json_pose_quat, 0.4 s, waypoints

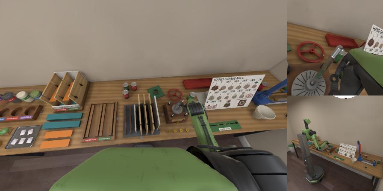R 423 -312 144, 4 4 -100, 81 -59 0, 8, tips 17 31 106, 18 63 108, 6 44 65, -10 42 58. Base. Head 0 58. Camera 119 0 803, 53 0 -85, 0 -100 0
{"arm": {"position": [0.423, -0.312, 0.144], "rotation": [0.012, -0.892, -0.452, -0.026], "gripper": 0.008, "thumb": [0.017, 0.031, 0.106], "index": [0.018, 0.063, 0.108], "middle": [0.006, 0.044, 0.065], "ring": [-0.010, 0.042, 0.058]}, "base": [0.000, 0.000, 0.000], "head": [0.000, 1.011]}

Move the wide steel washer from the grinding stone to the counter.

{"arm": {"position": [0.423, -0.313, 0.166], "rotation": [0.011, -0.901, -0.433, -0.026], "gripper": 0.000, "thumb": [0.018, 0.035, 0.104], "index": [0.019, 0.060, 0.106], "middle": [0.006, 0.044, 0.064], "ring": [-0.010, 0.041, 0.058]}}
